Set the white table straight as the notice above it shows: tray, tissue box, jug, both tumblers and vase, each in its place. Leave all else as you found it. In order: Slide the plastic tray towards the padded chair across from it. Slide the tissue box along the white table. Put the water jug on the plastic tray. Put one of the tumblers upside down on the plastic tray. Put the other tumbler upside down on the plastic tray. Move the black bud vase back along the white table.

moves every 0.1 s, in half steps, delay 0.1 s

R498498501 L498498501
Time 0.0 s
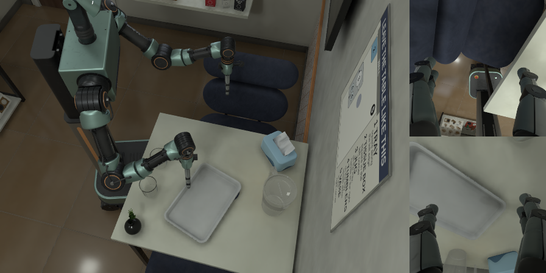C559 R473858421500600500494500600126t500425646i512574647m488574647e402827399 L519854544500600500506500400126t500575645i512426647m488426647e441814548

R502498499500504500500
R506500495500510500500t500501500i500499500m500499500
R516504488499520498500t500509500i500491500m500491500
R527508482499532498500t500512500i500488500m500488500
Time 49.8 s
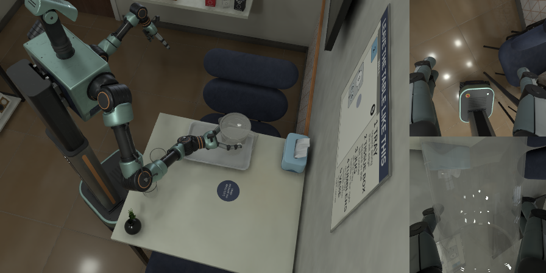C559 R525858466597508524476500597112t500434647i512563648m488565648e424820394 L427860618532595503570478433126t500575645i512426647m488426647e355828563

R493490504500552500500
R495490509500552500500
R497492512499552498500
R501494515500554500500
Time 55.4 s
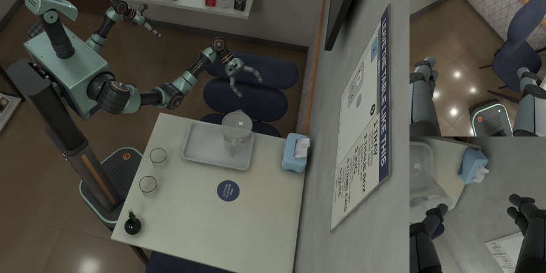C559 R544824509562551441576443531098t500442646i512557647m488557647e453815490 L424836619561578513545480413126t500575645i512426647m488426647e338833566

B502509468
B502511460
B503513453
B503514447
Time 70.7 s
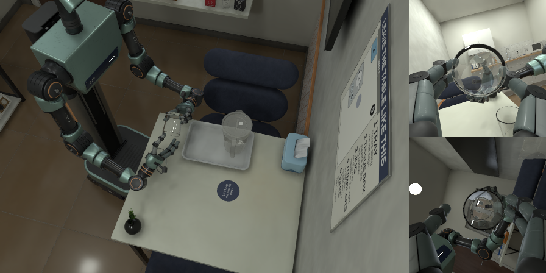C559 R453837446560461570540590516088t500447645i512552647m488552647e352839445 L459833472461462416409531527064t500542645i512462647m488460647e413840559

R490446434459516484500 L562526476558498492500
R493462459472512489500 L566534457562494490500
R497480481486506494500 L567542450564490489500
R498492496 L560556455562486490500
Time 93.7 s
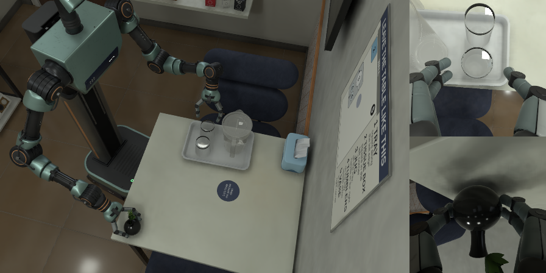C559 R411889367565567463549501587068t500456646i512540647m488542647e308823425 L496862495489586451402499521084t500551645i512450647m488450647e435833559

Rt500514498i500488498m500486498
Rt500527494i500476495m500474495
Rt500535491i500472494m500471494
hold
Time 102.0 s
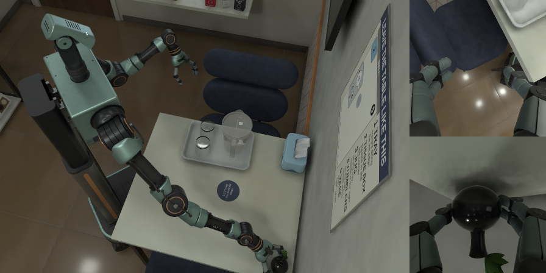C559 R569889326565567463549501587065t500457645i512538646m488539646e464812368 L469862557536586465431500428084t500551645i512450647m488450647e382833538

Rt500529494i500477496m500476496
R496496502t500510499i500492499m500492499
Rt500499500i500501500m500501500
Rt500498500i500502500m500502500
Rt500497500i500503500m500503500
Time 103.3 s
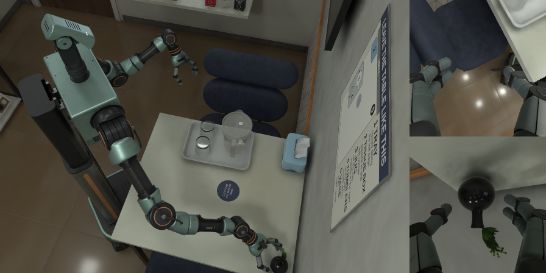C559 R562879331565567463549501587084t500449645i512549646m488550646e453808354 L469862556536586465431499428084t500551645i512450647m488450647e382833538

R466464581503494505500
R472474587503496505500
R472480583503496505500
R478486560502496504500
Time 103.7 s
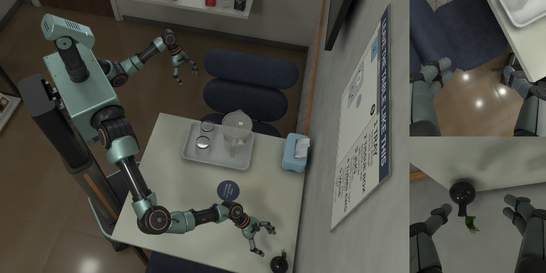C559 R555872348564569465546501589084t500449645i512549646m488550646e449799346 L469862557536586465431499428084t500551645i512450647m488450647e382833538

R485490532
R492494515501498502500
hold
hold
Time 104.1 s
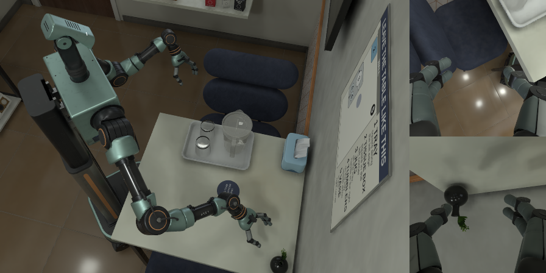C559 R552871354563570467545502589084t500449645i512549646m488550646e448798345 L469862557536586465431500428084t500551645i512450647m488450647e382833538

hold
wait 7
R496494502
hold
hold
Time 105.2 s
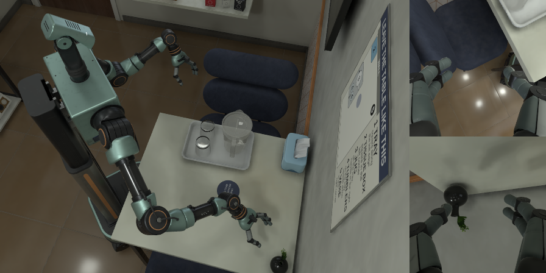C559 R553871354563570467545502589084t500449645i512549646m488550646e448797345 L469862557536586465431499428084t500551645i512450647m488450647e382833538

R497498499
hold
hold
hold
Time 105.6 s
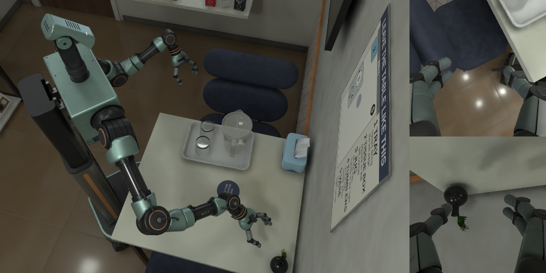C559 R552871354563570467545502589084t500449645i512549646m488550646e448797345 L469862557536586465431499428084t500551645i512450647m488450647e382833538

hold
hold
hold
hold
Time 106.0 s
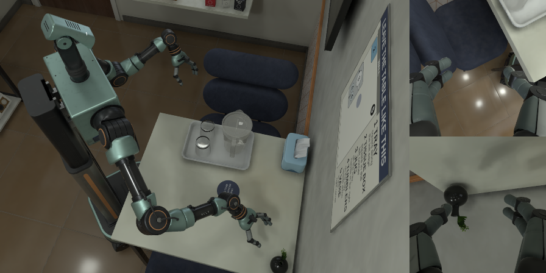C559 R552871354563570467545502589084t500449645i512549646m488550646e448797345 L469862557536586465431499428084t500551645i512450647m488450647e382833538

done
